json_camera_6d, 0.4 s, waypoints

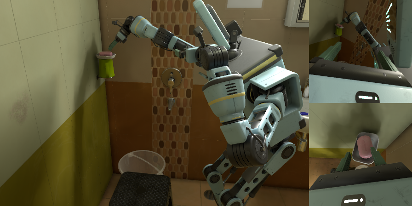R -287 -364 1681, -69 68 24, -9 -41 91, 59. L 145 -209 1012, -22 -32 92, 97 -20 16, 110. Camera 1480, -1 -92 -39
{"right": {"position": [-0.287, -0.364, 1.681], "rotation": [-0.715, -0.610, -0.342, -0.088, -0.406, 0.909], "gripper": 0.059}, "left": {"position": [0.145, -0.209, 1.012], "rotation": [-0.131, -0.927, -0.352, 0.968, -0.197, 0.158], "gripper": 0.110}}

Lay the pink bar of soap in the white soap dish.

{"right": {"position": [-0.218, -0.360, 1.644], "rotation": [-0.721, -0.603, -0.341, -0.088, -0.409, 0.909], "gripper": 0.104}, "left": {"position": [0.146, -0.209, 1.012], "rotation": [-0.131, -0.927, -0.352, 0.968, -0.197, 0.158], "gripper": 0.110}}
